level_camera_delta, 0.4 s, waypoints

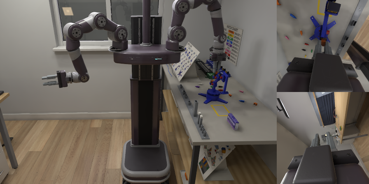R -550 475 1181, -94 0 -35, 3 100 -8, 26. L 534 502 1425, 1 100 -5, -100 1 -2, 13. Base. Camera 725, 0 42 91, 100 1 0

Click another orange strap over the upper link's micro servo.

R500500501 L497507502490500499487 B500500500
